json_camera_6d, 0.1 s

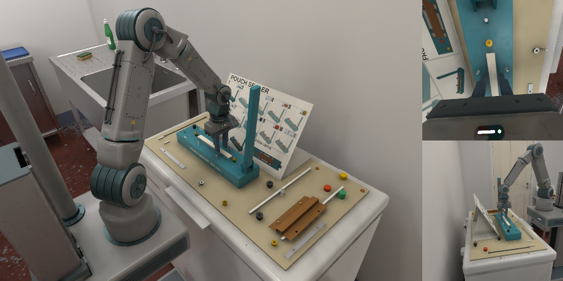R 38 23 1115, 6 81 58, -79 40 -47, 28. Base. Camera 764, -6 -81 -58
{"arm": {"position": [0.038, 0.023, 1.115], "rotation": [0.613, 0.425, -0.666, -0.788, 0.397, -0.471], "gripper": 0.028}, "base": [0.000, 0.000, 0.000]}

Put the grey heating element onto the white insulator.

{"arm": {"position": [0.020, 0.000, 1.134], "rotation": [0.482, 0.482, -0.731, -0.874, 0.325, -0.362], "gripper": 0.028}, "base": [0.000, 0.000, 0.000]}
